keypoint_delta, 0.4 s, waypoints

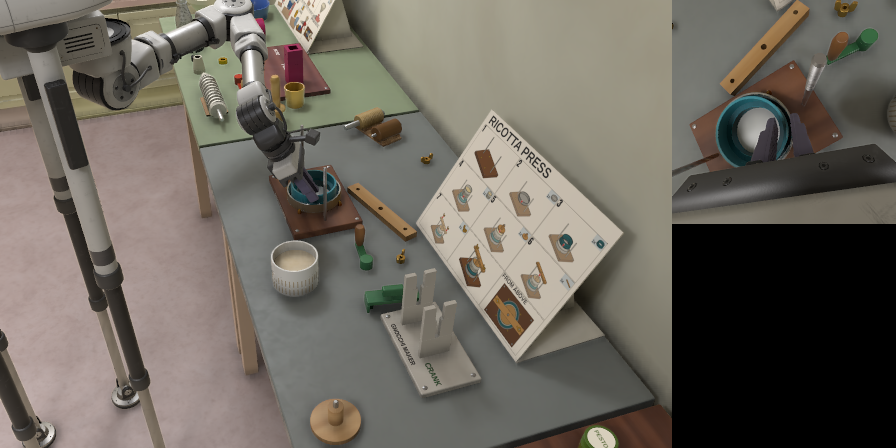R -48 921 1240, 50 87 0, -1 0 -100, 19. Base. Camera 989, 0 63 78, 100 0 0

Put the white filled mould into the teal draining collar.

R489466464503501534494502454 B500500500
